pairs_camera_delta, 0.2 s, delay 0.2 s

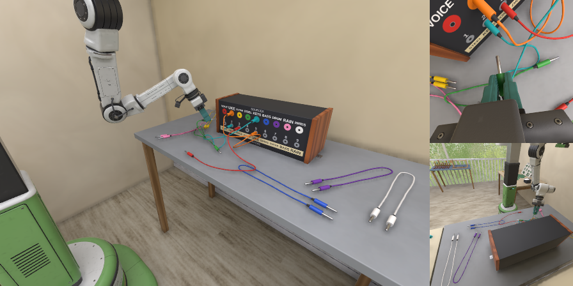R -38 -123 975, 48 74 46, 19 43 -88, 12. Base. Camera 1289, -3 -89 -45

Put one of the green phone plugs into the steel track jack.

position x=+40 y=+24 z=+42 rotation rx=+0.0 ry=-26.6 rz=-15.0 grip=-12
